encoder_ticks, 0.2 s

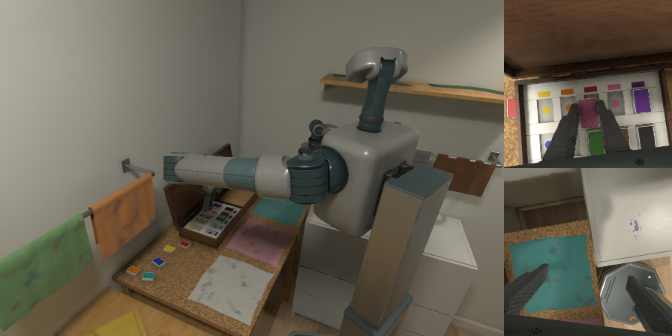R joints 42 59 -42 122 72 -105 -47, 484 -359 214, 0 0 -100, -99 -14 0, 128. L joints 80 25 -106 87 65 -71 98, 691 149 107, 23 12 -97, 47 -88 0, 29. Torso joints 882. Base. Camera -318 782 910, 66 -60 -44, -65 -75 4
2522,2716,1566,3441,2866,856,1517,128,2953,2329,847,3033,2790,1241,3163,29,882,0,0,2048

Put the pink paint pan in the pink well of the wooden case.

2521,2716,1566,3441,2865,858,1517,128,2938,2258,858,2938,2795,1252,3126,27,883,0,0,2048
